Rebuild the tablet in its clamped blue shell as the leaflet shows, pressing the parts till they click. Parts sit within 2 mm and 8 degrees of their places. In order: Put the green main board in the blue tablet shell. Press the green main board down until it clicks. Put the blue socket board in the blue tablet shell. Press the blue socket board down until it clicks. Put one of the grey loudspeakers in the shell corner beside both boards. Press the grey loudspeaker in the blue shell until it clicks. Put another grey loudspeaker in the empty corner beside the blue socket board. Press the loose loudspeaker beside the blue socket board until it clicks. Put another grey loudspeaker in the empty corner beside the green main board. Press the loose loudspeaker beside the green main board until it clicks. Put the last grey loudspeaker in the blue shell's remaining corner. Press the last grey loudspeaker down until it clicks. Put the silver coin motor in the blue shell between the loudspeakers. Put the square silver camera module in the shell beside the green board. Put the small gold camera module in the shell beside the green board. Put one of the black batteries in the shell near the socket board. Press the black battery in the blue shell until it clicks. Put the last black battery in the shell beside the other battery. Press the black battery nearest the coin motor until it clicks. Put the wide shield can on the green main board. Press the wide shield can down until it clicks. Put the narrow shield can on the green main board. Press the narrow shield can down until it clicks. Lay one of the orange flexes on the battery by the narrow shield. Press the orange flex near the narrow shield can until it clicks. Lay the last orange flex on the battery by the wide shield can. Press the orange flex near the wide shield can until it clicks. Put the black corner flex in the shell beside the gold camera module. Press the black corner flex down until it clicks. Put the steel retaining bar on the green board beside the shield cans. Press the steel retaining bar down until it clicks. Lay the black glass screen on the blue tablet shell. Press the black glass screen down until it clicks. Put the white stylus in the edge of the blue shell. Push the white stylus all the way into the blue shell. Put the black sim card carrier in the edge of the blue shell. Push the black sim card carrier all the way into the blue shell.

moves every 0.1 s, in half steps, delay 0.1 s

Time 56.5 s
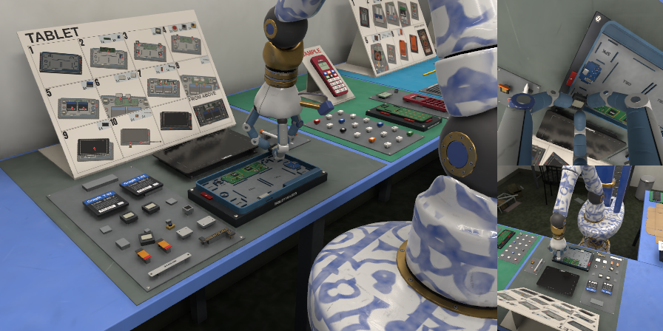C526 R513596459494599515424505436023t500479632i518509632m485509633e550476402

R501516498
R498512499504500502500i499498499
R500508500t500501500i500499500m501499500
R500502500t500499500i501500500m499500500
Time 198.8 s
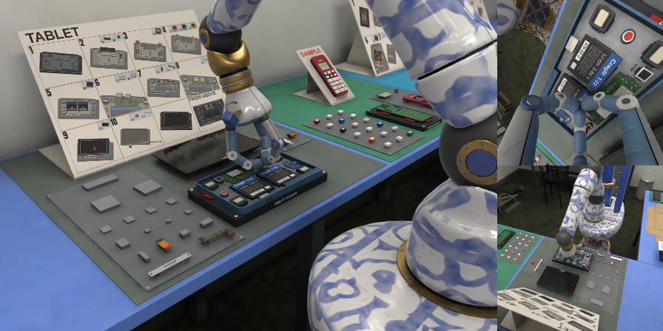C526 R508595443532593482435535567005t500489632i509505632m491505632e524486401

hold
R497492496499500502500
R491484486501498503500
R480476469503496508500t500496501i503502500m498502500
R466472448505496512500t500487501i511507501m489506501
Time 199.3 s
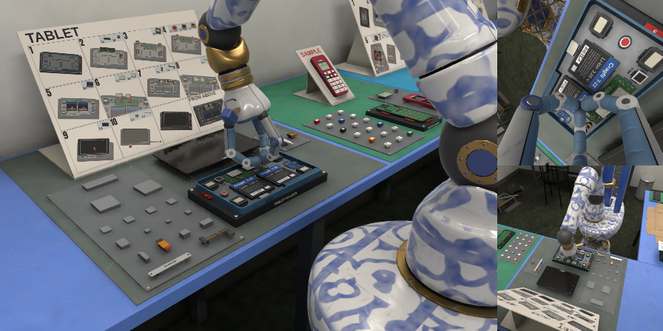C526 R506592440529594483433533566005t500489632i509505632m491505632e526484398

R452464427507496517500t500482501i516510501m484510501
R441456410509492521500t500484500i515509500m484509500
R437450401509492521500t500491500i509505500m490506500
R437452401509492521500
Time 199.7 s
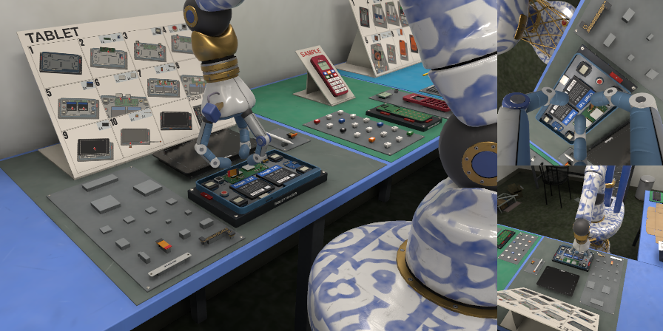C526 R494584423517598491426519565041t500471633i524514632m475514632e533475385

R439456409508492520500
R446460418508492520500
R457468432508494515500
R467474447505496512500
